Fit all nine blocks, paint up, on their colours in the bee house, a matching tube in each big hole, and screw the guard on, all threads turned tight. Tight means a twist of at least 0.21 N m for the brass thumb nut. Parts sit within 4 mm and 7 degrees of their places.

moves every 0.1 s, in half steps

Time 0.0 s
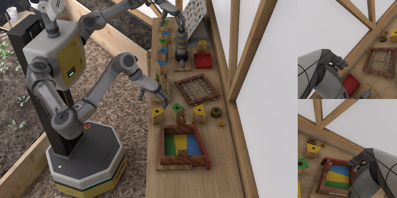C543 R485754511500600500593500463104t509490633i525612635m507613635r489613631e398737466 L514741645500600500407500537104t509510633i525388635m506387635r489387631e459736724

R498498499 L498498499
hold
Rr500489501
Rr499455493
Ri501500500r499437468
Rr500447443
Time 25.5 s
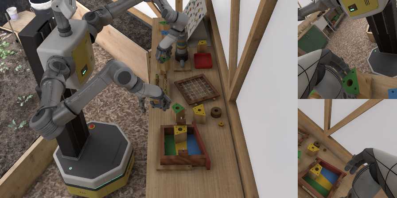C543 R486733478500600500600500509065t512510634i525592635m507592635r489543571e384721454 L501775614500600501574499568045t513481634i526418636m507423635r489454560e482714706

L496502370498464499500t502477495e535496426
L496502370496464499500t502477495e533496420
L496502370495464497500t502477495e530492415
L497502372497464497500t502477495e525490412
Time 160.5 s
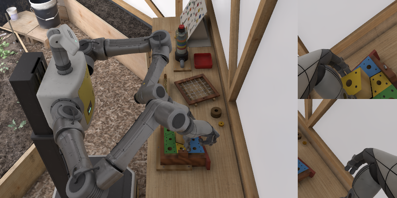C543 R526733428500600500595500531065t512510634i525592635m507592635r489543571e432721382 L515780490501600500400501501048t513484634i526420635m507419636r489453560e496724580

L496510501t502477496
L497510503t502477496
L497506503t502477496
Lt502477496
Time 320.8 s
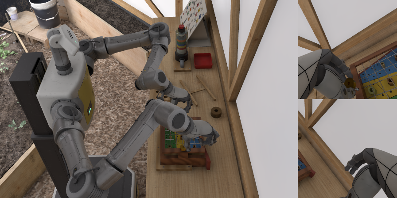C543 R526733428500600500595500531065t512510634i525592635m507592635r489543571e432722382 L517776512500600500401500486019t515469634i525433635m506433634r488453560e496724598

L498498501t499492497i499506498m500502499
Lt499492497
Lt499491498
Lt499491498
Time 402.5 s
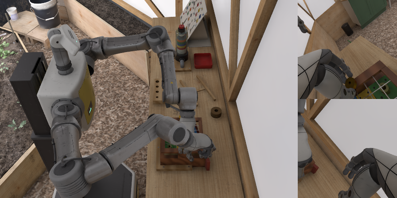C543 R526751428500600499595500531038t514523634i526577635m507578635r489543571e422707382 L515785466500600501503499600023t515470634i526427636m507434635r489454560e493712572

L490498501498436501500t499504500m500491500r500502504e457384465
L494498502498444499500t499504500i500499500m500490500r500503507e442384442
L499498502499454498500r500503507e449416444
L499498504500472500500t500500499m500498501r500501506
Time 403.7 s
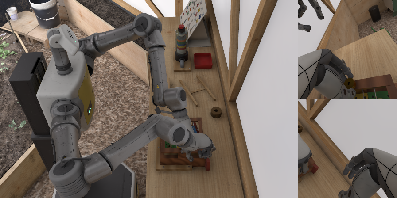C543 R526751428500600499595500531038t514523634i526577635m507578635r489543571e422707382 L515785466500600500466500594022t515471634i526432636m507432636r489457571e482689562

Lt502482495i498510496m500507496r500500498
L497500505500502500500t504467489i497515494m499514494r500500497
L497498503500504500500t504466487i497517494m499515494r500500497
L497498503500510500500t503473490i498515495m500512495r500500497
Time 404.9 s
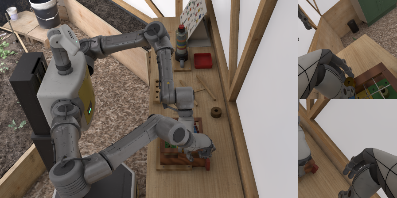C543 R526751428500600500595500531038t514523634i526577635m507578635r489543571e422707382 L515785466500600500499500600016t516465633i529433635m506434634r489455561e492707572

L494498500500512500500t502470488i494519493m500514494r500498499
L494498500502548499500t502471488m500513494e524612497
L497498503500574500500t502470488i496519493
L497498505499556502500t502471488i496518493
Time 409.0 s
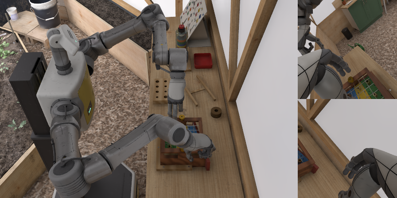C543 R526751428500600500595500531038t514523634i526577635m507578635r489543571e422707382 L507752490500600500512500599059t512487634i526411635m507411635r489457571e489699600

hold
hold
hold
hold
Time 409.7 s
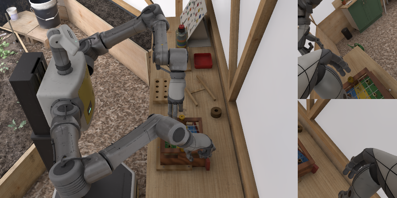C543 R526751428500600499595500531038t514523634i526577635m507578635r489543571e422707382 L507752490500600500512500599059t512487634i526411635m507411635r489457571e489699599

done
